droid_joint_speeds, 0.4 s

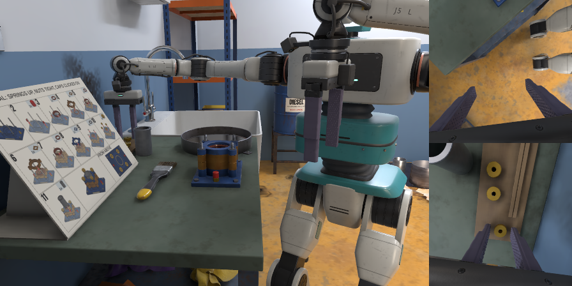R joints 98 94 -92 66 -94 96 -60, 296 -714 33, -1 0 -100, 51 -86 0, 43. L joints 106 22 -86 92 106 -99 -19, 443 66 144, 0 0 -100, -100 1 0, 106. Torso joints 300. Base. Camera 1064 267 331, -77 -58 -27, -59 80 -2

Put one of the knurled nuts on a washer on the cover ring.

[-0.03, 0.01, -0.03, 0.01, 0.02, -0.05, 0.00, 0.67, 0.00, 0.00, 0.00, 0.00, 0.00, 0.00, 0.00, 0.17, 0.000, 0.000, 0.000, 0.000]
